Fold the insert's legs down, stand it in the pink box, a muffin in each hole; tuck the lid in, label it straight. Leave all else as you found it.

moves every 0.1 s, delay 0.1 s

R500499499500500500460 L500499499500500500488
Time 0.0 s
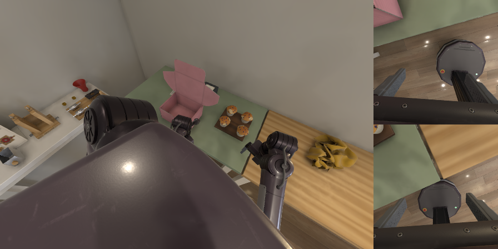C558 R577652291500600500559500419110e546623209 L494664317500600500559500419110e434612252 E554558

R503495494502498497500 L500496505502501500500
R507490486506496492500 L501492516505504501500
R514483477509492486500 L501486528509507502500
R521476471512488481500 L502481539513509503500
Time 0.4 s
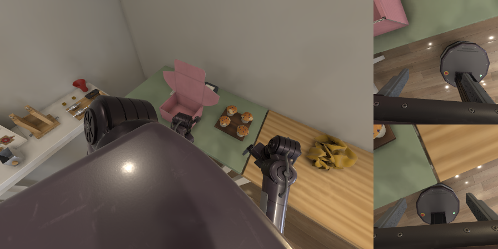C558 R579649287508599506562500422108e546624205 L495662322499600505556505417098e433613255 E554558

R526472468515486478500 L503477546515511503500
R528471469515486477500 L502476548516512503500
R530471470515485476500 L501474548516512503500
R531471472515485476500 L501473548517513504500
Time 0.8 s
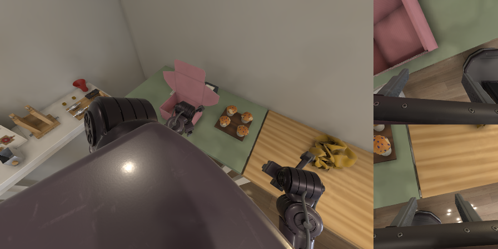C558 R593635272540585535578490438070e552622171 L496651346497595530538529412098e430615273 E554558

R531470474515485476500 L499471548519513504500
R532470475515486476500 L497469547519514504500
R533471476515486477500e477475451 L495467545520515504500
R534471478515486477500e485472457 L494465543521515504500
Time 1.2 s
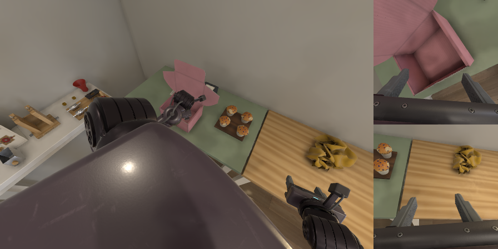C558 R607622262554556562583473452070e544613146 L495638367501582557517556419098e427614281 E554558

R529476482513488480500 L492463540523516505500
R522482487510491485500 L490460538524517505500
R512489492506495492500 L486458534524518505500e523512464
R504495497 L483457528525518505500e519508468
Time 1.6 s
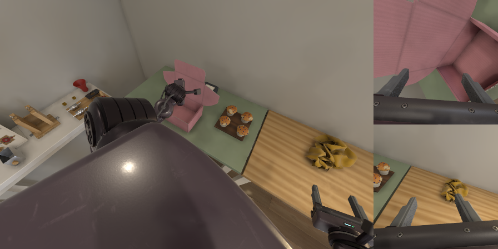C557 R616615256555535576582461459070e543605137 L492623383511562578496578438098e428614276 E554558

R500499499501500499500 L480458520525517505500e500497479
L478459515524517505500e484488487
L481465509519515504500e481486492
L486474504514511502500e486489495
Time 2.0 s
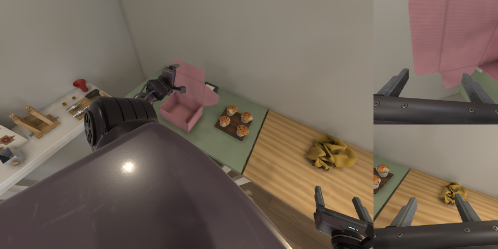C558 R617614256554533577582460459070e542604136 L483603392531531590475594476098e428612266 E554558

L492485501509506501500
L497494500
hold
L500499499500500500500
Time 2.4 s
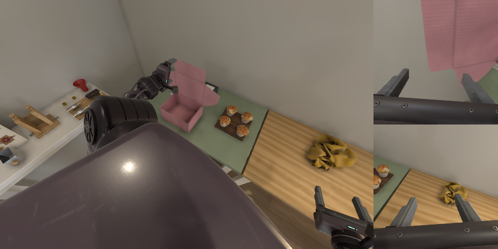C558 R617614256555533577582460459070e542604136 L481599392536524590473595485098e426611265 E554558

hold
hold
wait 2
R499499499 L498499499
hold
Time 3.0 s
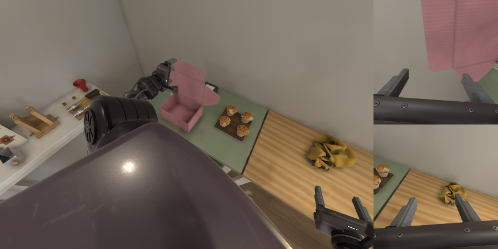C558 R617614256555533577582460459070e542604136 L481599392536524590473595485098e426610265 E554558

R499499498
hold
hold
hold
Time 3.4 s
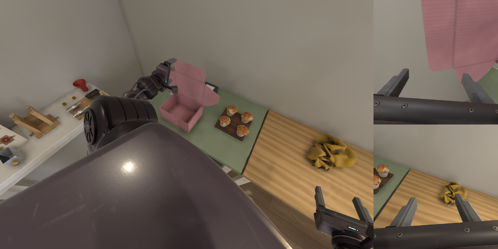C558 R617614256555533577582460459070e542604135 L481599392536524590473595485098e426610265 E554558

B501505501
B503514502
B505524503
B507532503
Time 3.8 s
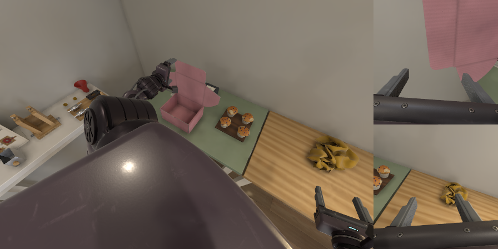C557 R616615257554533577582461459070e541604138 L480598393536524590473595485098e424610267 E554558

B508540504
R498499503 B509547506
B510552507
B511555507
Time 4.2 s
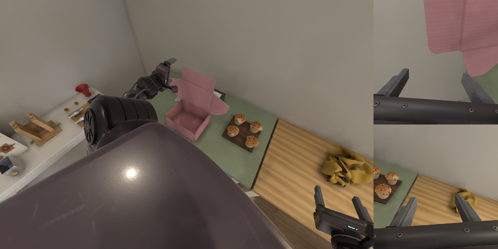C557 R616614256555533577582460459070e542604136 L481599392536524590473595485098e425610265 E554558

B512558507
B512559507
B512559507
B512558507
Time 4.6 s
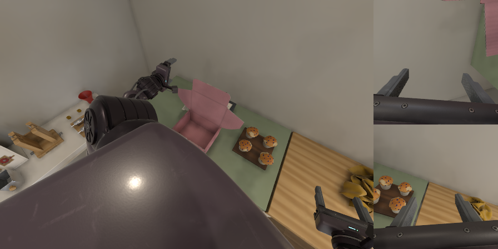C558 R617614256555533577582460459070e543604132 L481599392536525590473595485098e427610262 E554558

B511555506
B510550506
B509543505
B508537504
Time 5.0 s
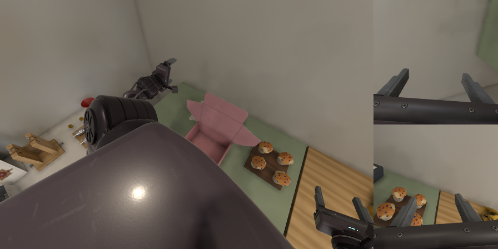C558 R617614255555533577582460459070e543604132 L481600392536525590473595485098e427610261 E554558

R501500496 B506529503
B504521503
B502512502
hold
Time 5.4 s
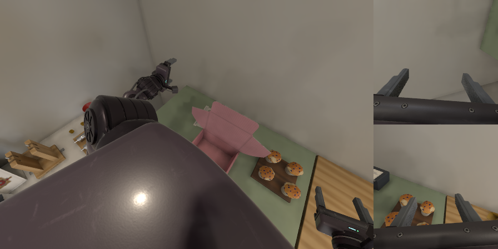C558 R617614255555533577582460459070e543603133 L481599392536525590473595485098e426610263 E554558

hold
hold
hold
hold
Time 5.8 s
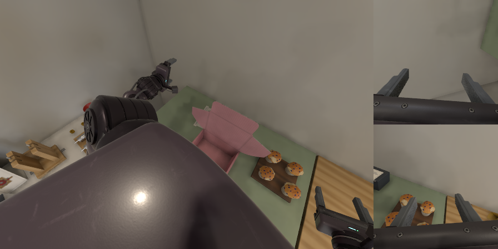C557 R616614256555533577582460459070e542604136 L481599392536524590473595485098e425610265 E554558

hold
hold
hold
hold
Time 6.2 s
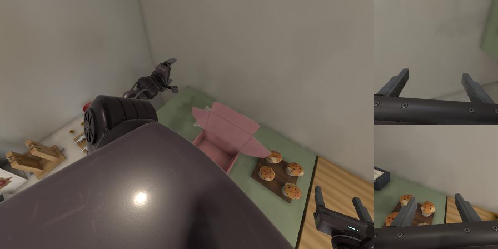C558 R617614256555533577582460459070e542604135 L481599392536525590473595485098e426610264 E554558

hold
R499502499 L499502499
R499509499e500509500 L499509499e500509500
R499516499e501518500 L499516499e499518501
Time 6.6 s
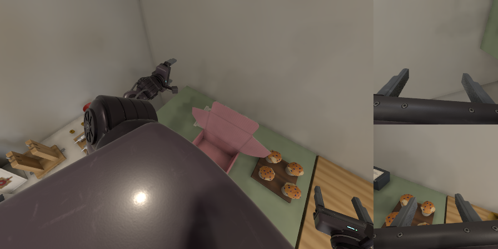C557 R616615256555533577582460459070e542604136 L481600392536525590473595485098e426610264 E554558

R499521499e500522500 L499521499e500522500
R499525500e498522501 L499525500e502522498
R500525499e498521501 L500525499e502521498
R500521499e500520500 L500521499e501520499
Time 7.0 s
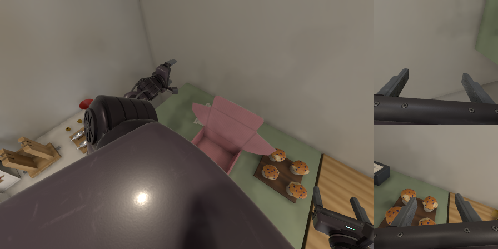C558 R616616256555533577582460459070e542603136 L480601392536525590473595485098e426609264 E554558

R499518499e500520500 L499518499e500520500
R499518499e500520500 L499518499e499520501
R499519499e500520500 L499519499e500520500
R499519499e500520500 L499519499e500520500
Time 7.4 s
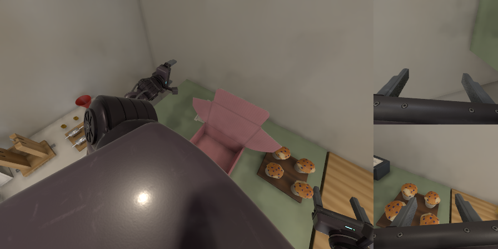C558 R617616256555533577582460459070e541603136 L481601392536524590473595485098e426609264 E554558

R499518500e501520500 L500518499e500520501
R499516500e502520500 L500516499e499520502
R499511499e503517499 L499511499e497518504
R500505499 L499505499
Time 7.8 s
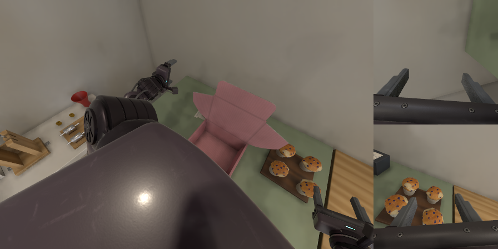C558 R616614256555533577582460459070e542604135 L481599392536524590473595485098e426610265 E554558

hold
hold
R499500499
hold
L501501500
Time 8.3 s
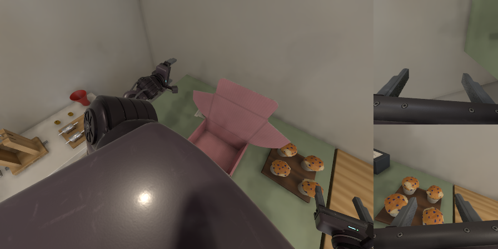C558 R617614256555533577582460459070e542604135 L481599392536524590473595485098e426610265 E554558

L508506503496502503500
L517512506492505507500
L528520510488508510500
L536527512484509513500
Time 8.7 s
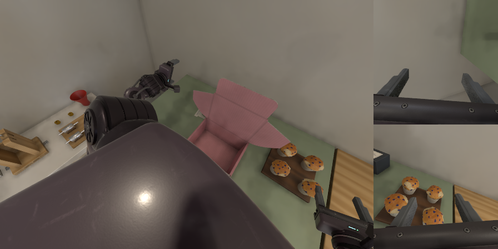C557 R617614256555533577582460459070e542604136 L485602394538532587467593481098e423610272 E554558

L540530512483510515500
L541530511482510515500
L541529506482511516500
L540527500482511516500
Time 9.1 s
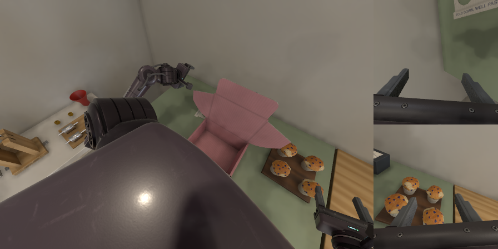C558 R617614256555533577582460459070e543604135 L502615399540560569446576465098e422605303 E554558

L534524494484509515500
L529520489486507513500
L526518485487507511500e531475540
L523516484489507510500e529478531
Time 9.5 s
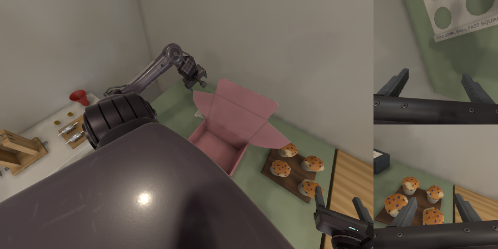C558 R616614256555533577582460459070e542603135 L518626398531582547425552458098e433592331 E554558

L522515482490506508500e528482524
L523514481490506508500e528481522
L522514480490507508500e528478521
L521513480491506507500e528475519
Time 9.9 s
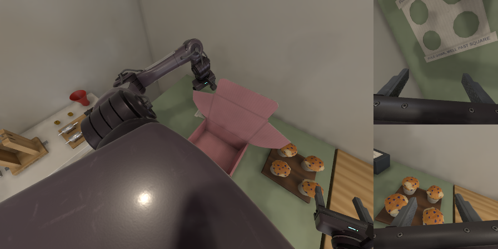C558 R616614256555533577582460459070e542603135 L528634391523593530416534459098e446583343 E554558

L520514479491506507500e530477516
L520514478491506508500e535478514
L521513478491506508500e540478512
L521512479491506509500e543480508
